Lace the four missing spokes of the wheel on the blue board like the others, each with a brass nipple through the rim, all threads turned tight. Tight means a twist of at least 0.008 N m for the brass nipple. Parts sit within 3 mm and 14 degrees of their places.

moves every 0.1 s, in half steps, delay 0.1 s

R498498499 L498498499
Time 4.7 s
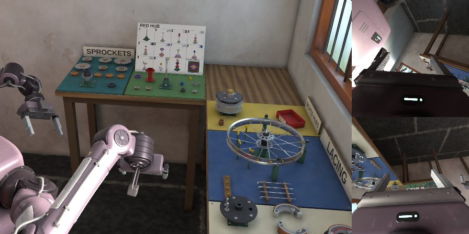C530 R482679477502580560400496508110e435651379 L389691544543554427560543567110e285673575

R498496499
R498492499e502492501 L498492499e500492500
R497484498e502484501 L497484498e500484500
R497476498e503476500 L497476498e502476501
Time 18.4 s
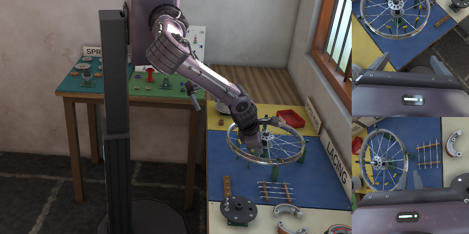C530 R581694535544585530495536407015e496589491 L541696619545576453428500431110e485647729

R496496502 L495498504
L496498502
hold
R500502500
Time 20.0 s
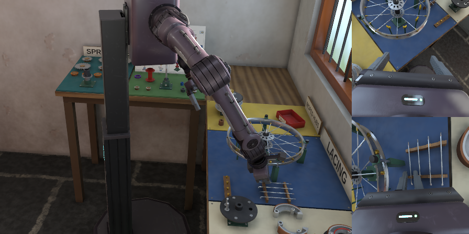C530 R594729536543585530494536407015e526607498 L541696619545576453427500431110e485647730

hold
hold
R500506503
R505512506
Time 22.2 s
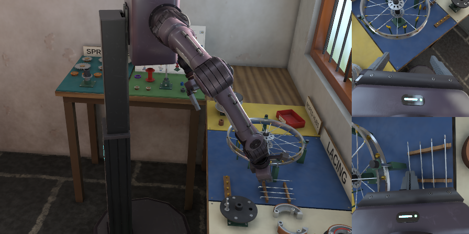C530 R596726538543585530495536407001e525606497 L541696619545576453427500431110e485647729

R489398517500482500500
R487396523500476503500
R485408536499466504500
R480428555499450504500
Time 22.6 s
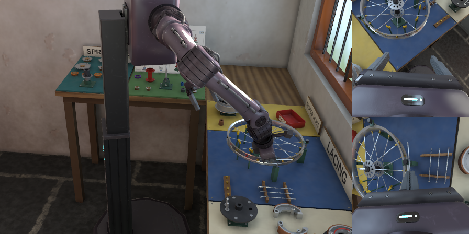C530 R593703545534586539516535408001e515597493 L541696619545576453428500431110e485647730

R476450567499440504500
R475468572498438506500
R476480570496438505500
R477486568496438505500
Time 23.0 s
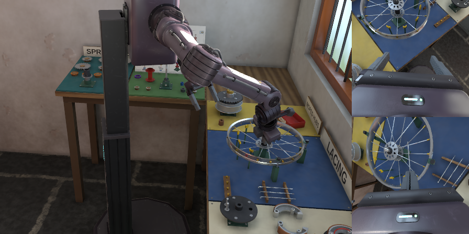C530 R589697558513587547551535421001e521599495 L541696619545576453428500431110e485647729

R480488568496438505500e578512533
R483492568496438505500
R490494565496438502500
R493498565495438504500
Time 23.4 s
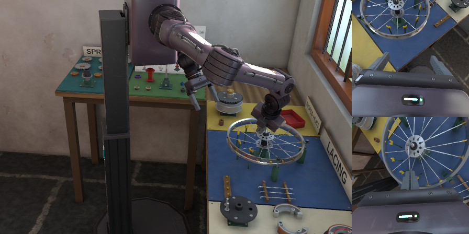C530 R586695572488588545580535452001e538602503 L541696619545576453428500431110e485647729

R497498563494438501500
R497504563494440501500
R499508560494440501500e579498594
R501512554494442501500e573492602
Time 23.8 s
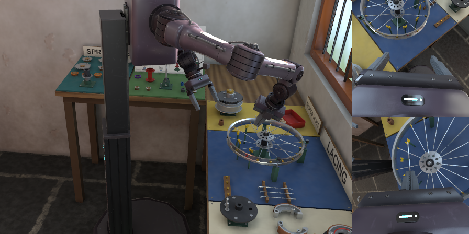C530 R587696586468590531593535493001e556602521 L541696619545576453428500431110e485647729

R506516551496444499500
R508522549494444498500
R507528546494446498500e544496620
R507532541497452498500e533492614
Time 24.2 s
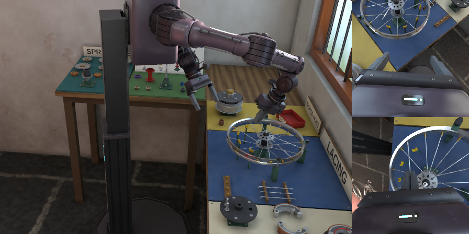C530 R589702596459591512588536530001e569601544 L541696619545576453428500431110e485647729

R506534528497464498500e519508590
R500536513e507518553
R496528502500496500500e500516526
Re498512509
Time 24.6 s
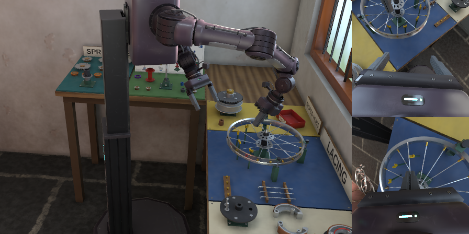C530 R590709601458591504582536544001e571603557 L541696620545576453428500431110e485647729

hold
hold
R497498500
R497502500
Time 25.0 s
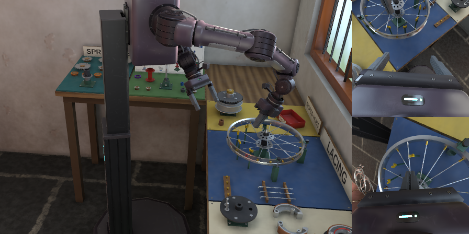C530 R590709600459591504582535544001e571604556 L541696619545576453428500431110e485647729

R497506498497500500500
R497508498
R497508500
R498508499
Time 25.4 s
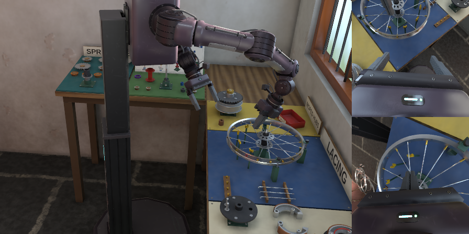C530 R590711600458591503582536544001e571605558 L541696620545576453428500431110e485647729

R497506498
R496506499
R497506500
R497504500
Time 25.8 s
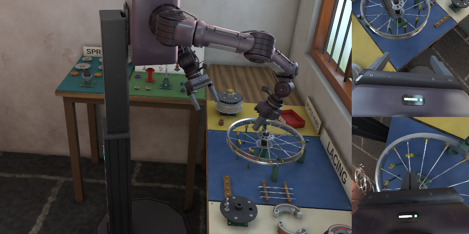C530 R590713600458591503582536544001e571606558 L541696620545576453427500431110e485647729

hold
R497500500
R496500502
R495500504
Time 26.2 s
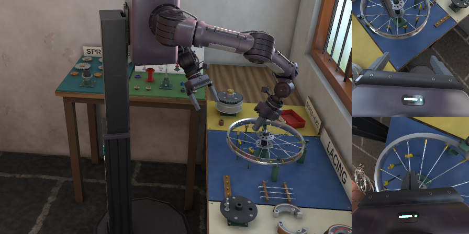C530 R590713600458591503582536544001e571607559 L541696620545576453427500431110e485647729

R494500505
R494500505
R495500504
R496498502
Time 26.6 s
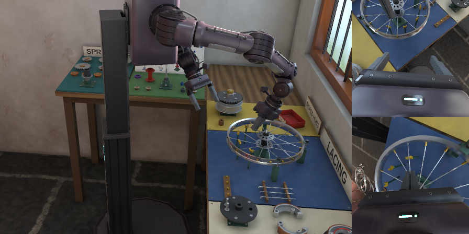C530 R589713601458591503582536544001e571607559 L541696620545576453427500431110e485647729

hold
hold
R497498500500500500514
hold
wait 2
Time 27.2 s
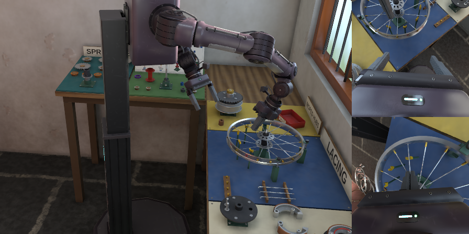C530 R589713602458591503582536544014e571607559 L541696620545576453427500431110e485647729

hold
hold
R497486498498502499500
R495460496500504497500
R491446483496516492500
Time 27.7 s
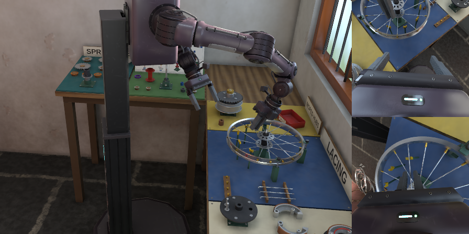C530 R589711601459591503583536543015e571605556 L541696620545576453427500431110e485647729

R486450459492536481500e485462402
R484458442491552475500
R483466437492560474500
R484476432492562474500
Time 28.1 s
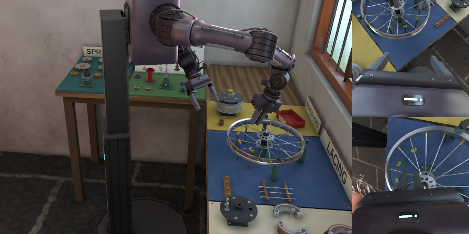C530 R587701592474596507596525514015e564598531 L541696620545576453427500431110e485647729

R487482432496562476500
R491488430500564477500
R492496425502564478500
R494500422506564479500
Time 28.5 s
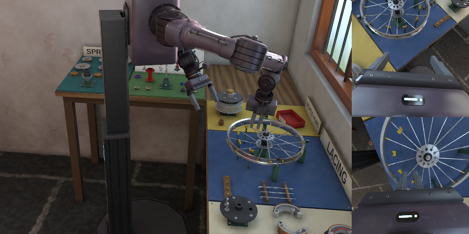C530 R584698574500599512592505461015e547598510 L541696619545576453427500431110e485647729

R496502421507564481500
R501506420510562480500
R506510421513562480500
R511512420516562482500
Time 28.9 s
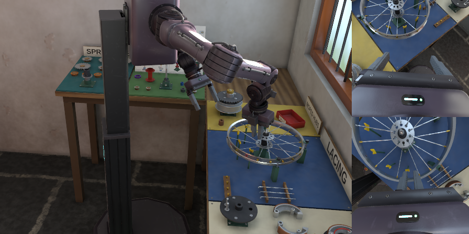C530 R585699559519597514567498426015e525598497 L541696619545576453427500431110e485647729

R516514421521560483500
R518524421523560483500
R519536423525558481500
R514552433522552484500
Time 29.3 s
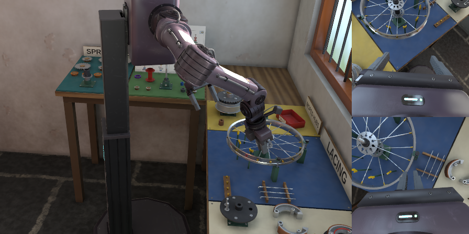C530 R588704541539591515526505404015e511597492 L541696619545576453427500431110e485647729

R508572448520542490500
R506580466518532493500
R506580482512522497500
R509568495508514499500
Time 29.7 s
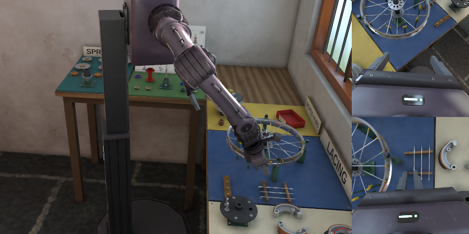C530 R590720530550586515497518402015e519601494 L541696619545576453428500431110e485647729

R515550504
R511528506
R504510505
hold
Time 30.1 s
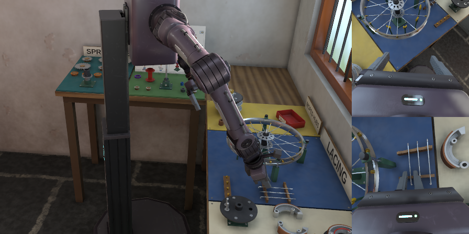C530 R593730530550585515493521402015e526605497 L541696619545576453427500431110e485647730

hold
hold
R502504504
R506512505
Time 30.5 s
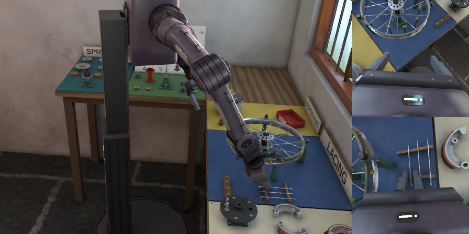C530 R593730530550585515493521402015e526605498 L541696619545576453427500431110e485647729

R508514503
R508512503
R505510504
R504508505
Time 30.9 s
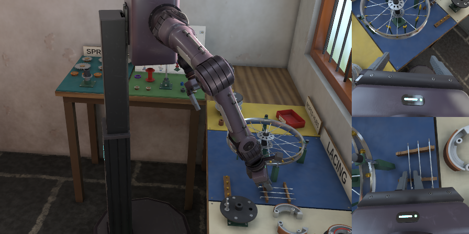C530 R596733531550585515494521402015e529608499 L541696619545576453428500431110e485647729

hold
hold
hold
R497498500500500497485
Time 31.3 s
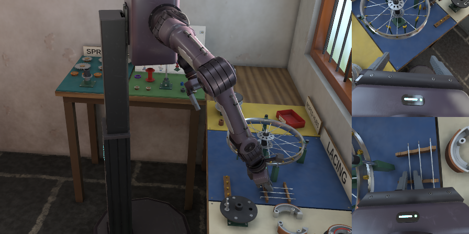C530 R596734531550585515494521402015e530608500 L541696619545576453427500431110e485647729

hold
R497498500500500500500
hold
hold
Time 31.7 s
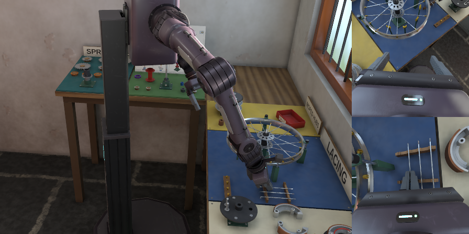C530 R596734531551585515494521402001e530608500 L541696619545576453427500431110e485647729

hold
R499484502
R498456503500498500500
R494428505500494500500
R490406510499486502500
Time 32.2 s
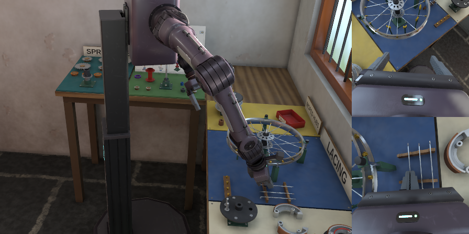C530 R596728531551585515495521402001e524604497 L541696619545576453427500431110e485647729

R489394517499478502500
R486392525500470503500
R482408537500458503500
R479434547498444503500
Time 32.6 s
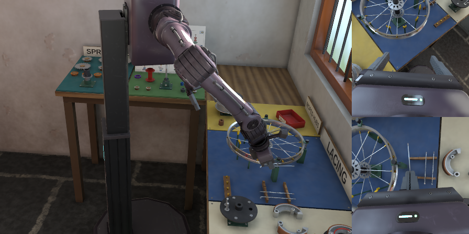C530 R593704536544586526518521404001e509596492 L541696619545576453427500431110e485647730

R476458554498436503500
R474476556499434504500
R474484556499436504500
R473486555498436503500
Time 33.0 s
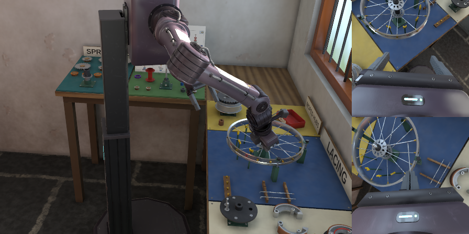C530 R589698546528587541556520419001e512596493 L541696619545576453428500431110e485647729

R474488553496436502500
R477490553496436502500
R481492554496436502500
R486494555496436502500e580510531
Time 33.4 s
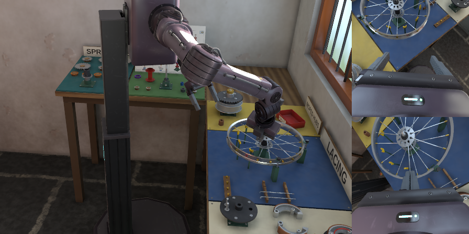C530 R584695558504588547587520455001e523599496 L541696619545576453427500431110e485647729

R488496554496436502500
R491498551494436501500
R488500551494436501500
R491500551496436499500
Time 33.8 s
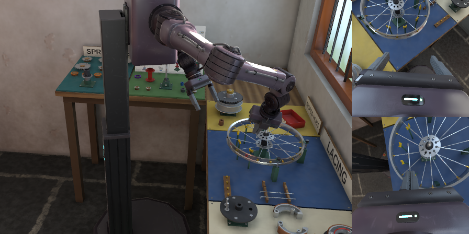C530 R582695571479590538598520507001e541601505 L541696619545576453428500431110e485647729

R493502548496438499500
R494506546496438499500e577496577
R497512543497438498500e569492581
R501514541495442496500
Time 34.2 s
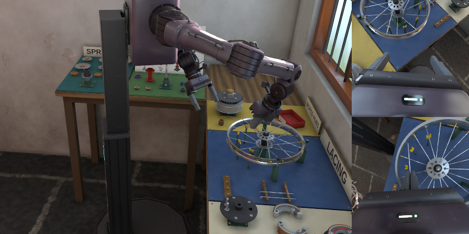C530 R582697580466591524586520546001e557600521 L541696619545576453428500431110e485647729

R502518540497442498500
R501520538498442496500e547494590
R503524535498444496500e539486593
R506528532498450496500e531492590
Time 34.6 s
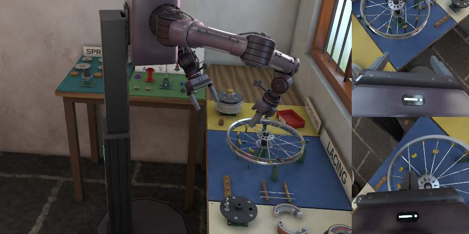C530 R583701588461592506559520578001e567598540 L541696619545576453427500431110e485646729

R502532524497462498500e519508573
R500532510498482499500
R497528500
R497514498501500498500
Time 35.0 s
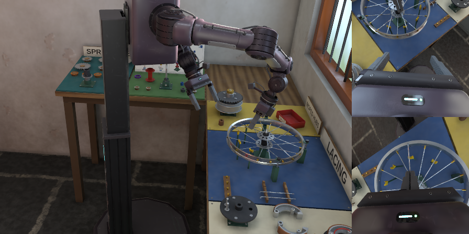C530 R584708592462592495540521589001e570601549 L541696620545576453427500431110e485647729

hold
hold
hold
R497502500496502502500
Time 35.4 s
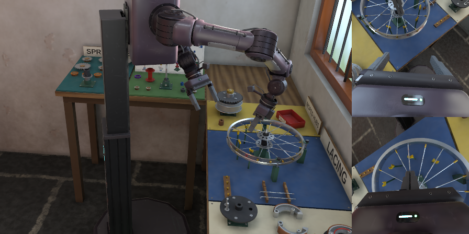C530 R584709592462593496540520589001e570601549 L541696619545576453427500431110e485647729

R498508499493502502500
R497510500
R497508500
R498508499
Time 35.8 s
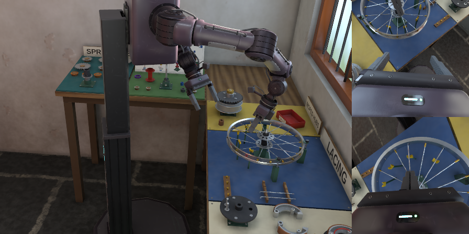C530 R584711592461592493540523588001e570603552 L541696620545576453428500431110e485647729

R497508498
R497506498
R498504499
R497502500
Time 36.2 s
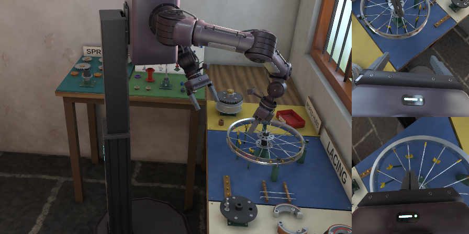C530 R584713592461592493540523588001e570604553 L541696619545576453427500431110e485647729

hold
R494500501
R493500502
R492500501
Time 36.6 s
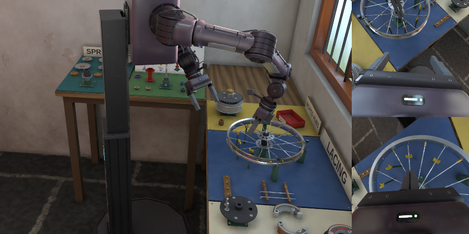C530 R584713592461592493540523588001e570604553 L541696620545576453427500431110e485647729

R492500501
R492500501
hold
hold
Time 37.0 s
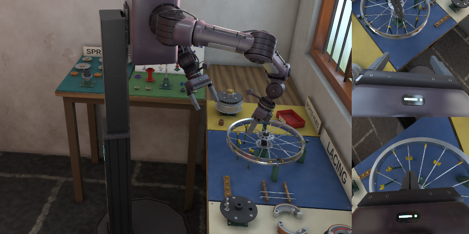C530 R583714593461592493540523588001e570604552 L541696620545576453427500431110e485647729

R494498501499500502514
hold
R494500501500500500500
hold
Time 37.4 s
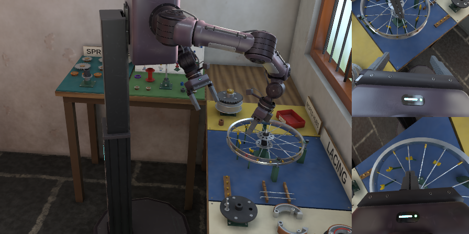C530 R582714593461592493540524588008e570604553 L541696620545576453427500431110e485647729

hold
hold
R500494500
R498472499498502499500
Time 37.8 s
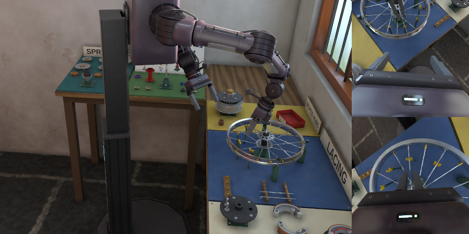C530 R582713593461592493540524588015e570604552 L541696620545576453427500431110e485647729

R498450493498508496500
R494448478491526485500
R491456463484544475500
R489464456482554471500
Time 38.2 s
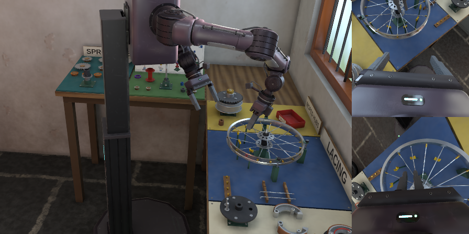C530 R581703589470595493559524577015e568598541 L541696620545576453427500431110e485647729

R490472451482558471500
R492480451484560472500e474484442
R495484451486560472500
R496488449489560471500
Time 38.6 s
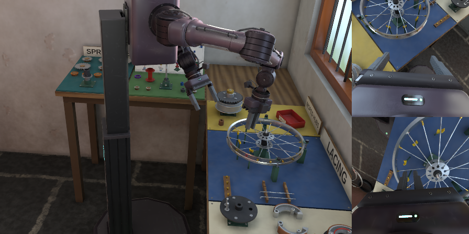C530 R580699578488599491590515540015e561595526 L541696619545576453427500431110e485647729

R499492446492560471500
R501496443496562472500
R501500443499562472500
R501502443499560472500
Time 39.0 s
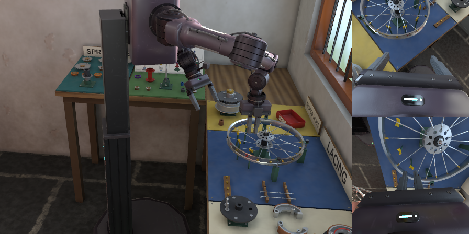C530 R580698565504599489600495494015e550596513 L541696619545576453427500431110e485647729

R502502441500560470500
R505504441503560470500
R510506442505560471500
R514508443510560470500
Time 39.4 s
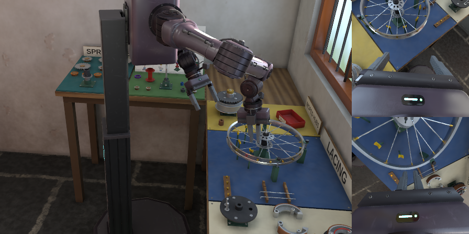C530 R582699550522596484579473446015e538598503 L541696619545576453427500431110e485647729

R518510441514558468500
R519514439514558468500
R521516440517556468500
R520526445519554469500
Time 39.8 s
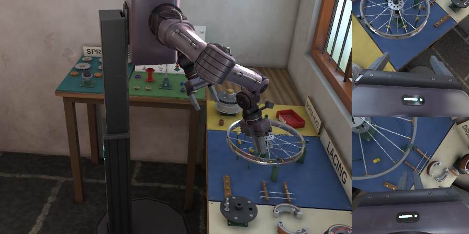C530 R586702538536592483546466418015e524599496 L541696619545576453427500431110e485647729

R518538448518554471500
R514560455518548473500
R510578467519540479500
R507580475517532485500
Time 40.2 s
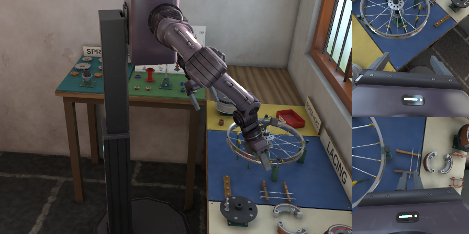C530 R590715528546586479506473404015e524601496 L541696619545576453428500431110e485647729

R508574483513522490500
R510558490506510495500
R514540495502504497500
R508518499
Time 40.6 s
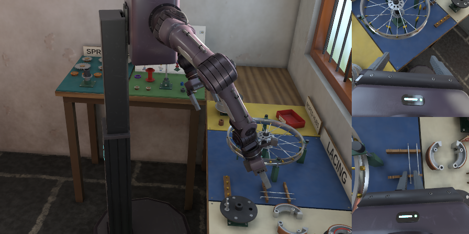C530 R593729525549585479493479402015e531607500 L541696619545576453427500431110e485647729

R500504500
hold
hold
R502504501
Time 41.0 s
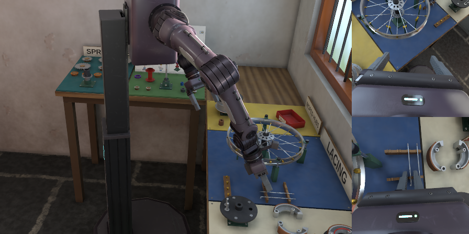C530 R593730524549585479493479402015e532607501 L541696619545576453427500431110e485647729

R506512499
R508514499
R506512499499498502500
R504510498
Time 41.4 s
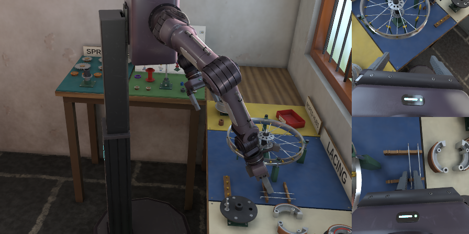C530 R595733524548585479494479402015e534609502 L541696619545576453428500431110e485647729

R504508498
hold
hold
hold
R497498500500500500485
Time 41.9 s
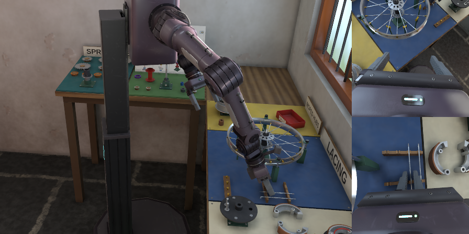C530 R596734523548585479494479402015e535610503 L541696619545576453427500431110e485647729

hold
hold
hold
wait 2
R498482503
